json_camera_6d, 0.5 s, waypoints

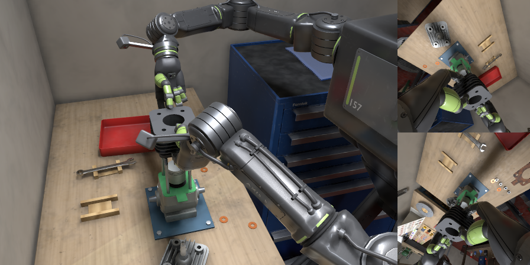R -66 -57 830, 25 64 -73, -7 76 64, 43, tips 16 41 120, 24 100 126, 6 99 126, -10 43 56, -22 42 51. L -41 2 747, -26 -45 85, 1 -89 -46, 43, tips 16 -41 120, 24 -99 126, 6 -98 125, -10 -43 56, -22 -42 51. Base. Camera 706, 0 -82 -57
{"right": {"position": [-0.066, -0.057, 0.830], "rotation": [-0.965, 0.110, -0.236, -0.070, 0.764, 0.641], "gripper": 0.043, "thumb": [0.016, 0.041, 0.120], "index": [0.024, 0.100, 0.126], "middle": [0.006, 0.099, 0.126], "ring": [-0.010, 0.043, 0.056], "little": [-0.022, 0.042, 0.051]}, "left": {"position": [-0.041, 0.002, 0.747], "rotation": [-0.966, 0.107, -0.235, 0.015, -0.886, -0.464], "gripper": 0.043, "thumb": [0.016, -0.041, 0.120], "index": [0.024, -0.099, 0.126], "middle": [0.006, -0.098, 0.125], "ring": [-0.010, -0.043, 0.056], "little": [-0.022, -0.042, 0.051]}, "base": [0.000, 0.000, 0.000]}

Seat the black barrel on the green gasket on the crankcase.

{"right": {"position": [-0.067, -0.046, 0.836], "rotation": [-0.965, 0.109, -0.236, -0.070, 0.765, 0.640], "gripper": 0.028, "thumb": [0.017, 0.053, 0.115], "index": [0.022, 0.084, 0.128], "middle": [0.006, 0.084, 0.125], "ring": [-0.011, 0.043, 0.056], "little": [-0.022, 0.042, 0.051]}, "left": {"position": [-0.041, 0.011, 0.754], "rotation": [-0.964, 0.111, -0.240, 0.014, -0.885, -0.465], "gripper": 0.028, "thumb": [0.018, -0.052, 0.116], "index": [0.022, -0.085, 0.128], "middle": [0.006, -0.083, 0.125], "ring": [-0.011, -0.043, 0.056], "little": [-0.021, -0.041, 0.051]}, "base": [0.000, 0.000, 0.000]}
